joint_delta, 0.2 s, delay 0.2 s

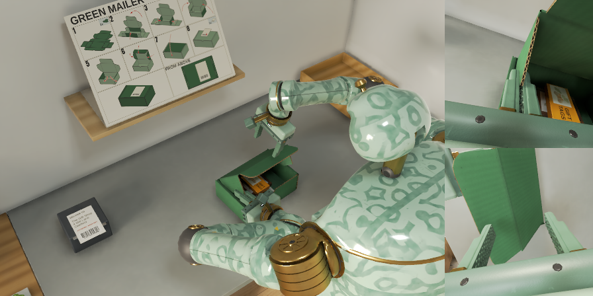R joints 92 17 -72 103 120 -131 34, 497 -34 1003, 24 2 -97, 97 5 24, 70. L joints 70 19 -114 111 22 -132 163, 496 65 856, 99 6 -15, 7 -100 6, 2. Torso joints 277. Base. Camera -250 655 1982, 58 -41 -70, -59 -80 -2

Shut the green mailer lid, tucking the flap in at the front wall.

R487496500490497502500500 L500501499500496500504498 B500500500
